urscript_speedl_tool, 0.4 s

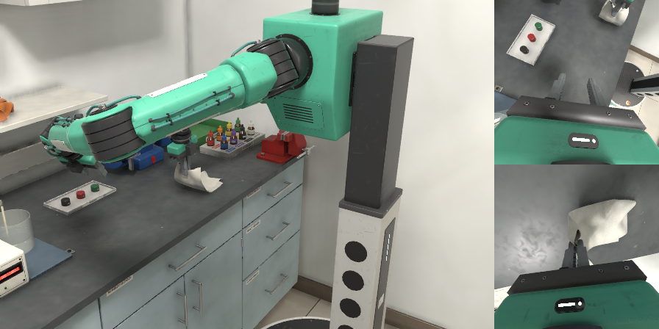R -208 741 1670, 7 99 11, 53 -13 84, 5. L -435 614 1377, 19 77 61, 96 0 -30, 45. Base. Camera 832, 0 39 92, 100 -1 0

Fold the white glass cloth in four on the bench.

speedl(in_tool([0.000, -0.060, 0.025, 0.00, 0.00, 0.00]), a=5) # right
rq_move(239) # right
speedl(in_tool([0.000, 0.000, 0.000, 0.00, 0.00, 0.00]), a=5) # left
rq_move(151) # left
set_base([0.000, 0.000, 0.000])
